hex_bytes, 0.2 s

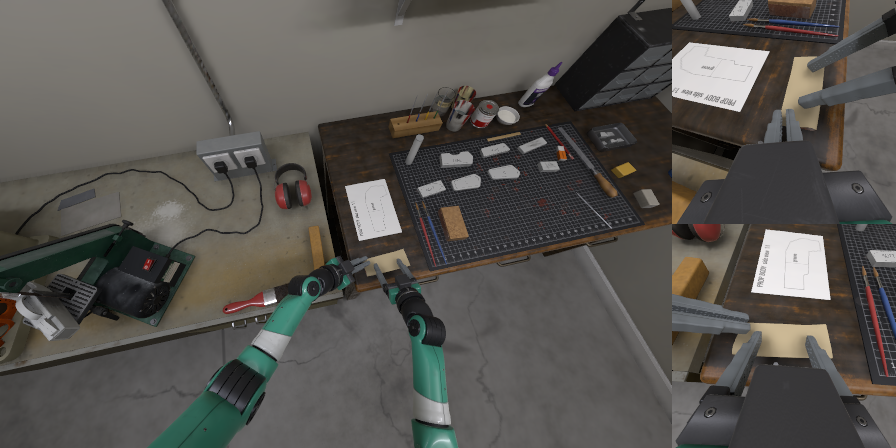R 160 744 153, -16 67 73, 98 0 21, 62. L 90 750 166, 68 61 40, 51 0 -86, 5. Base. Camera 1605, 0 93 36, 100 0 0

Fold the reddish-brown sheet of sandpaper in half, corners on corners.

7A68CE7758538037B03998057FF802800800800E79800800800
